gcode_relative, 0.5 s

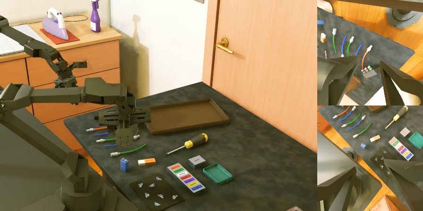R 222 -489 1038, 31 29 -91, 79 -61 8, 56. L 290 -37 931, 20 -36 -91, 6 93 -35, 38. Camera -416 -1369 1751, 57 66 -49, 76 -65 2

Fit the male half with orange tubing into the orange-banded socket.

T1 G91 G1 X10.5 Y52.3 Z-14.8 A-1.3 B9.4 C25.5 S56.0
T2 G91 G1 X12.0 Y-48.1 Z-59.7 A17.4 B-11.2 C-22.1 S38.0
